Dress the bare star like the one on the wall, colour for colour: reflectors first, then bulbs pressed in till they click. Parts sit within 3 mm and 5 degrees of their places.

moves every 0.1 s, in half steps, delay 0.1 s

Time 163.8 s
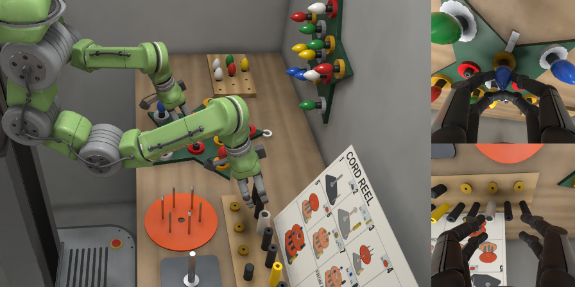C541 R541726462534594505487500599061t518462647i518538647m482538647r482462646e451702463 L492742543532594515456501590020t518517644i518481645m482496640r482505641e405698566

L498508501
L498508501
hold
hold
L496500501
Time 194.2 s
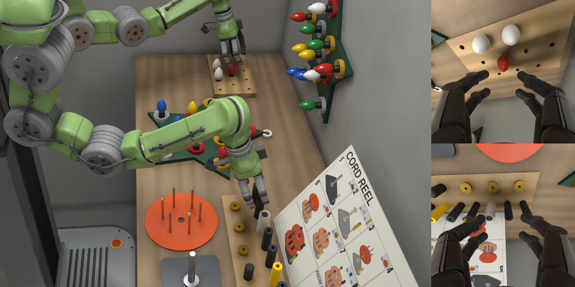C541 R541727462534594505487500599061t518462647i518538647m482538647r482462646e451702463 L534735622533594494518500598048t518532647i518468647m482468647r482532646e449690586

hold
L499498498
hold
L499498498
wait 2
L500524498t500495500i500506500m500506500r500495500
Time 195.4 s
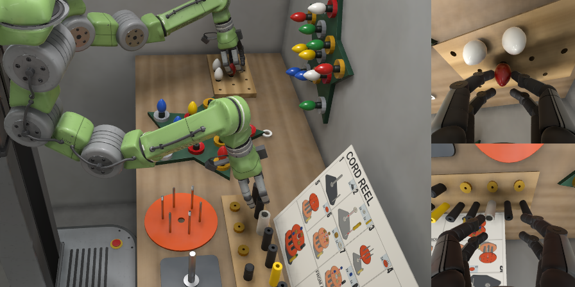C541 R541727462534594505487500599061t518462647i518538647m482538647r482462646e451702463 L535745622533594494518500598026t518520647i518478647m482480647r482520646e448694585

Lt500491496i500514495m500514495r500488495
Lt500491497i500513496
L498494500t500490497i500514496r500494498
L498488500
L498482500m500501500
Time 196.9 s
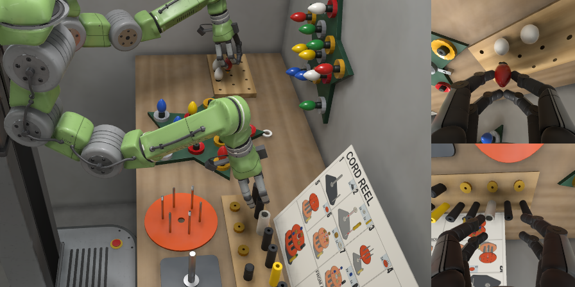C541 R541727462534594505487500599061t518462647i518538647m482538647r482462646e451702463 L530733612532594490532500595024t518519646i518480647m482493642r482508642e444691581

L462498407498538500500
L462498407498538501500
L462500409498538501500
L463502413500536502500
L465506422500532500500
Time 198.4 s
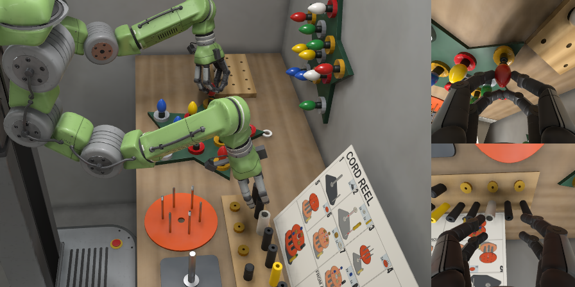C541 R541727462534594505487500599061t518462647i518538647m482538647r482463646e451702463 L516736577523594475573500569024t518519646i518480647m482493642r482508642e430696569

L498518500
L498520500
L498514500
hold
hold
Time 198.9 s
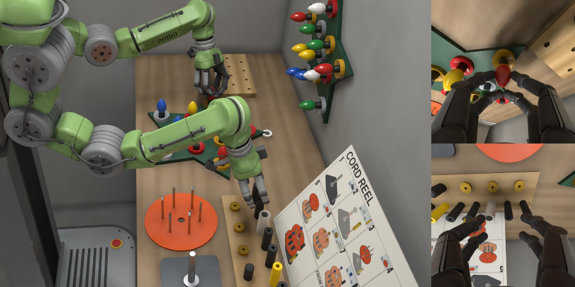C541 R541727462534594505487500599061t518462647i518538647m482538647r482462646e451702463 L516741577523594475573500569024t518519646i518480647m482493642r482508642e430697569

hold
L498510500t500479491i500529486m500515492r500485492
L498522500t500465480i500547469m500533476r500467477
L496528499t500457470i500556453m500541462r500458463
L496534499t500457470
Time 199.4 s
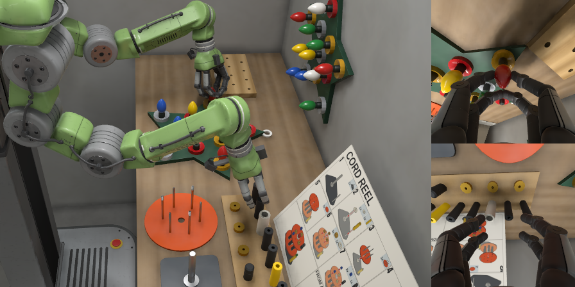C541 R541727462534594505487500599061t518462647i518538647m482538647r482462646e451702463 L516741577524594475573500569022t518518646i518481646m482496641r482506641e430698569

L496534499
L496530499500500502500
L496520499t501459471
L494510499
L496510499
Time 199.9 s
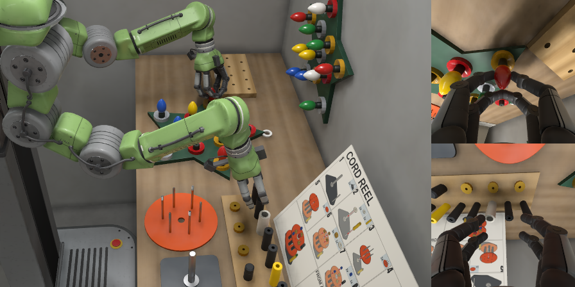C541 R541727461534594505487500599061t518462647i518538647m482538647r482462646e451702463 L516742577524594476572499569021t518517645i518481644m482496641r482505641e430698569

hold
L494510499
hold
L496508499
L496500499
L494494499
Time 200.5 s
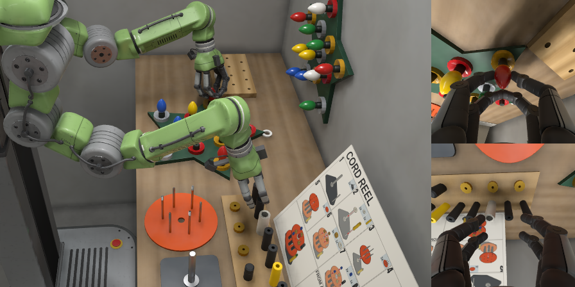C541 R541727462534594505487500599061t518462647i518538647m482538647r482463646e451702463 L516742577524594476573500569021t519518645i518481644m482496641r482505641e430698569

L496492499
hold
hold
L496496499t500466481i500546470m500533475r500467475
L496498499t500487495i500518493m500513493r500487493
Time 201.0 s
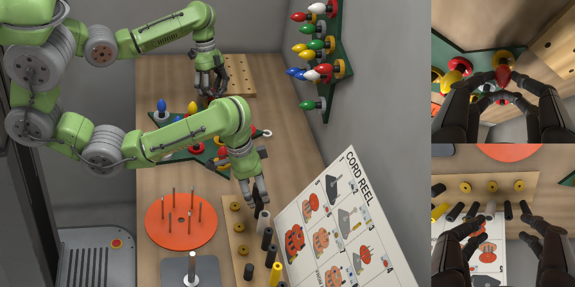C541 R542727462534594505487500599061t518462647i518538647m482538647r482462646e451702463 L516742577523594475573500569021t519518645i518481645m482496641r482505641e429698569

Lt500501500i500500501m500500501r500500501
Li500499500m500499500r500501500
Lt500501500i500498500m500499500r500501500
L498494501t500500499i500498499m500499499r500501499
L498472510500498500500t500504500i500494500m500493501r500507501
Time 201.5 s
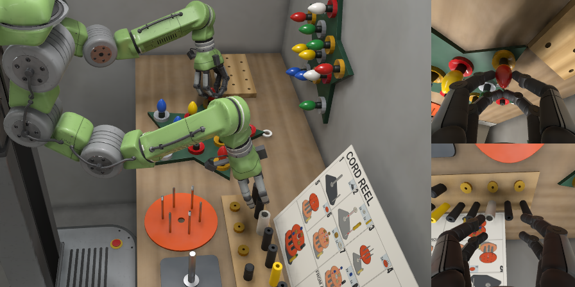C541 R541727462534594505487500599061t518462647i518538647m482538647r482462646e451702463 L516742577524594475573500569026t519522646i518479645m482493642r482507642e429698569

L501448523500496500500t500513500i500488501m500480503r500519503
L506442553500492500500t500512501i500490501m500479504r500520504
L509454584500490500500t500506501i500494501m500482503r500517503
L511474605500488500500m500490502r500510502
L513492612500486500500
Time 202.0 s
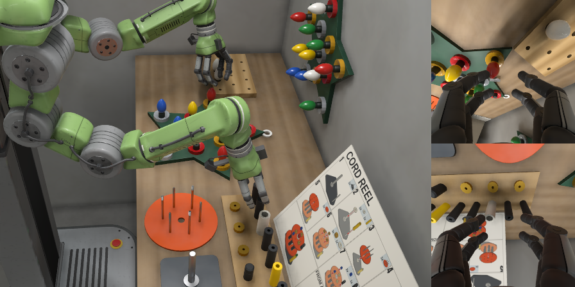C541 R541727462534594505487500599061t518462647i518538647m482538647r482463646e451702463 L517732584525594476570500572048t519533646i518469646m482476645r482524645e433693572

L513504610500486500500
L514510600502486500500m500499500
L513518560m500499500r500501500
L512524519502496499500
L507520497
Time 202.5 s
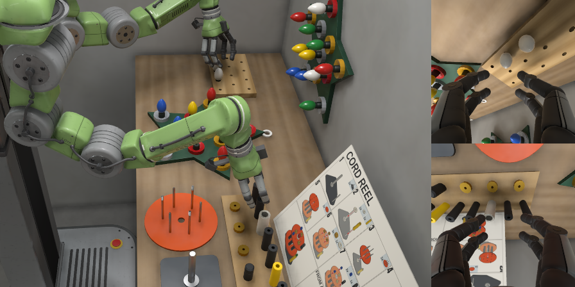C541 R541727462534594505487500599061t518462647i518538647m482538647r482462646e451702463 L521732612526594478561501579048t519532647i518468646m482469646r482531646e442690583

L501508494
hold
hold
hold
L498526500t500495500i500505500m500505500r500495500
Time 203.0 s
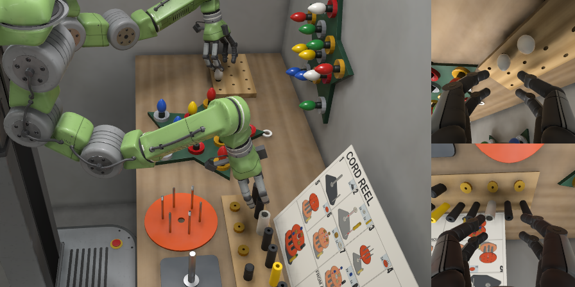C541 R541727462534594505487500599061t518462647i518538647m482538647r482462646e451702463 L522735612527594479561500579048t519532647i518468646m482468646r482532646e442692583

L497548497t500489500i500511500m500511500r500489500
L497550497t500488500i500511500m500512500r500488500
L499532498t500490500i500511500m500511500r500489500
L498516500t500497499i500505499m500505499r500495499
Lt500494498i500510497m500509497r500491497
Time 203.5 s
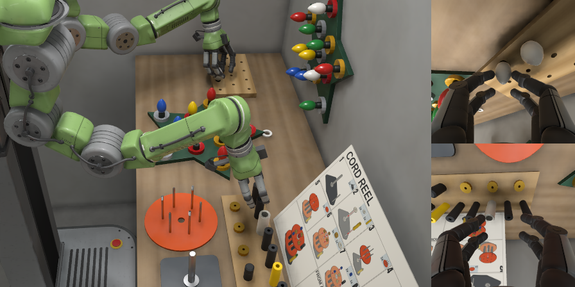C541 R541727462534594505487500599061t518462647i518538647m482538647r482463646e451702463 L522744612527594479561500579026t519520647i518479646m482480647r482521646e441696582

Lt500491496i500513495m500511495r500489495
Li500512496
L498496500t500490497i500512496m500507498r500494498
L498490500m500503500
L499484498
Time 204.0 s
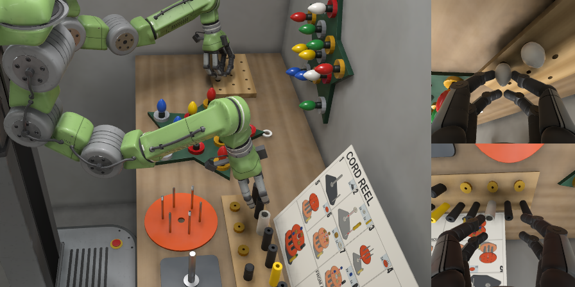C541 R541727462534594505487500599061t518462647i518538647m482538647r482462646e451702463 L522745612527594479561500579023t519519646i518480646m482492642r482509642e441696582

L499478498
L498474500
L498470500
L498464500
L499462494
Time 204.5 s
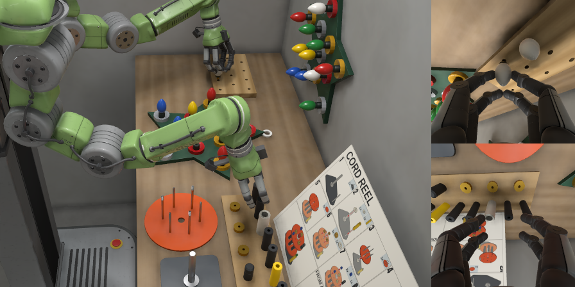C541 R541727462534594505487500599061t518462647i518538647m482538647r482462646e451702463 L522739612527594479561500579023t519519646i518480646m482493643r482508642e441694582

L513468462500498500500
L525478428500494500500
L533488403500492500500
L537492394500494500500
L538496390498494500500
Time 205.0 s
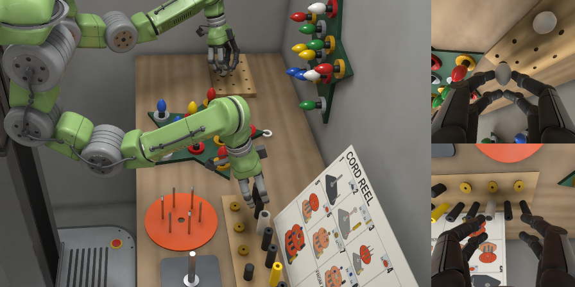C541 R541727462534594505487500599061t518462647i518538647m482538647r482463646e451702463 L527733600528594481558500582023t519519646i518480646m482493643r482508642e442692578

L539496392498492500500
L537498394498492500500
L537498394500494500500
L537498394500494500500
L537496394499492498500
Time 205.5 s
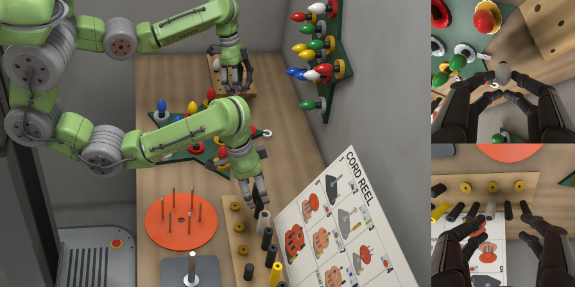C541 R541727462534594505487500599061t518462647i518538647m482538647r482462646e451702463 L537733572529594482553500585023t519519646i518480646m482493643r482508642e445692569

L536500398499492498500
L532506407498494500500
L521514437500496500500
L509522471
L499518494
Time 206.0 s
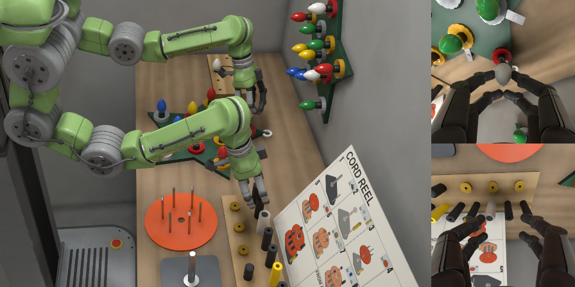C541 R541727462534594505487500599061t518462647i518538647m482538647r482462646e451702463 L546734548529594484548500588023t519519646i518480646m482493643r482508642e452690561

hold
hold
L498500501
hold
hold
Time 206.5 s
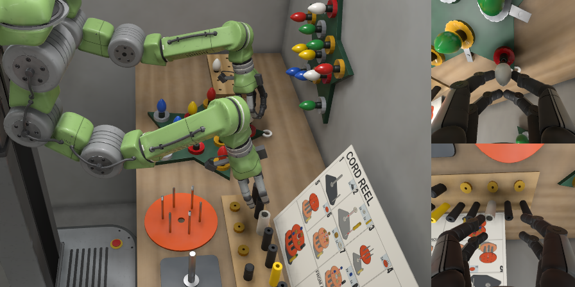C541 R541727462534594505487500599061t518462647i518538647m482538647r482462646e451702463 L546736547530594484548500588023t519519646i518480646m482493643r482508642e451691561

hold
hold
hold
L495498503
hold
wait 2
